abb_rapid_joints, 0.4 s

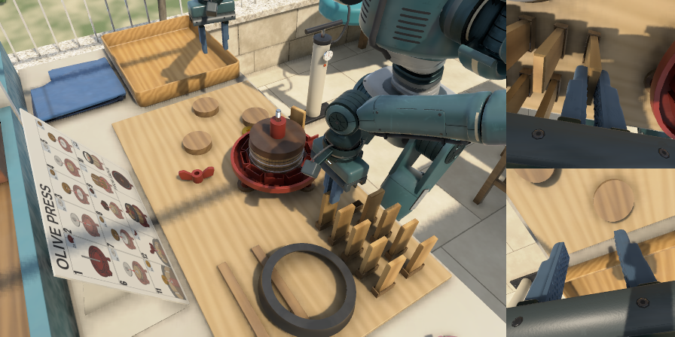R joints 112 73 -109 116 -83 88 -37, 390 -331 221, 0 0 -100, 98 -18 0, 47. L joints 104 45 -121 118 -92 67 70, 386 184 116, 0 1 -100, -2 -100 -1, 9. Torso joints 424. Base. Camera 768 524 694, -35 -61 -71, -86 51 -1
T_ROB_R: MoveAbsJ [112.1,72.6,-109.5,116.2,-83.4,88.5,-37.5], vmax, fine, tool0;
T_ROB_R: g_MoveTo 47.1;
T_ROB_L: MoveAbsJ [103.9,44.5,-121.4,118.2,-91.7,67.2,70.1], vmax, fine, tool0;
T_ROB_L: g_MoveTo 8.7;
Set_torso [423.7];
Set_base [0.0,0.0,0.0];

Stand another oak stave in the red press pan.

T_ROB_L: MoveAbsJ [109.9,42.4,-115.1,120.2,-83.2,73.8,67.0], vmax, fine, tool0;
T_ROB_L: g_MoveTo 0.0;
Set_base [-0.2,-0.1,0.0];
